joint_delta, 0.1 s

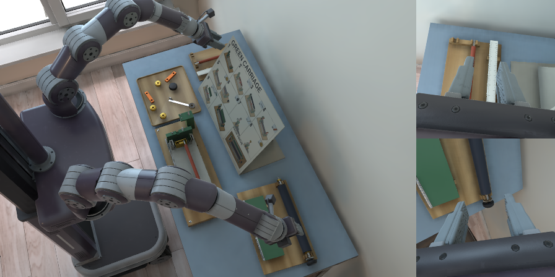R joints 33 53 5 69 27 31 40, 598 -480 170, 47 -3 -88, 88 -7 47, 56. L joints 19 52 12 75 92 16 70, 674 336 142, 68 -5 -73, -7 -100 0, 36. Torso joints 711. Base. Camera 266 -747 1474, 14 45 -88, 94 -34 -2

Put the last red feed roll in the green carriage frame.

R500500500500499501501500 L506552553407588490424500
